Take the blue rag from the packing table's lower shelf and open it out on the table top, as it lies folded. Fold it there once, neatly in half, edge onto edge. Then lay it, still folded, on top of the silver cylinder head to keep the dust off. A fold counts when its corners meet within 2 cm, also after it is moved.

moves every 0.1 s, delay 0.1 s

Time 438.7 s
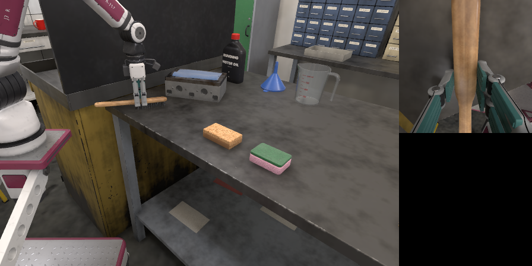C531 R444596475500600500529500404029e398481424

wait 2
R499492499500502500500
R500487498500504499500
R507486495501509499500
R513488492501514500500
R516492490500517500500
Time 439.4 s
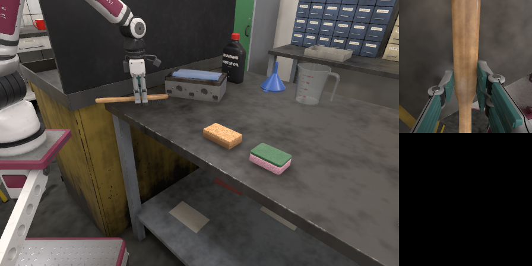C531 R446592474500600500518500402029e396479424

R517495491500517500500
R518496491500517500500
R518496490500517500500
R517497490500517500500
R517498491500517500500
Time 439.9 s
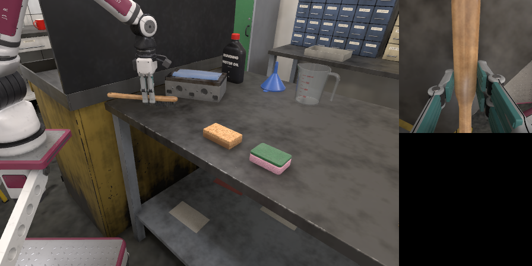C531 R456590469500600500486500401029e398481424

R518499491500517499500
R518499491500517499500
R517500491500517500500e510506497
R517500491500517500500
R517501490500516500500
